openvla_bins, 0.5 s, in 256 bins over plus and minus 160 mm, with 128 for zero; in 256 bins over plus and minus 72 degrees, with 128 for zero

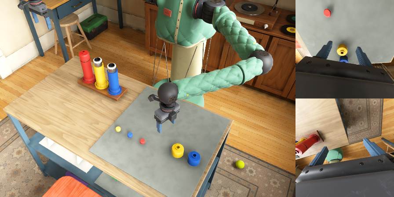R -614 -438 1510, 1 71 71, -80 -42 43, 110. L 86 125 1194, 1 70 71, 76 -46 45, 74. Base. Camera 1080, -1 -71 -71

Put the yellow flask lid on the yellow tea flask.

128 128 128 128 128 128 255 167 181 123 128 116 117 172 128 128 128
